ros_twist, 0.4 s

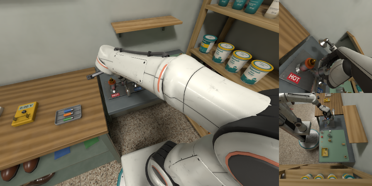R 548 71 966, 14 -28 -95, 99 -3 16, 28, tips 16 43 176, 34 91 177, 9 93 177, -15 61 80, -31 59 72. Base. Head -17 49. Camera 15 134 1416, 63 -20 -75, -30 -96 0

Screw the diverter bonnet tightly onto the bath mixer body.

twist: {linear: {x: 0.001, y: 0.004, z: 0.000}, angular: {x: 0.00, y: 0.00, z: -0.54}}
gripper: {position: 0.013}
thumb: {thumb_x: 0.008, thumb_y: 0.003, thumb_z: -0.002}
index: {index_x: 0.000, index_y: 0.000, index_z: 0.000}
middle: {middle_x: 0.000, middle_y: 0.000, middle_z: 0.000}
ring: {ring_x: 0.000, ring_y: 0.000, ring_z: 0.000}
little: {little_x: 0.000, little_y: 0.000, little_z: 0.000}
cmd_vel: {linear: {x: 0.000, y: 0.000}, angular: {z: 0.000}}
head: {pan: 0.00, tilt: 0.00}
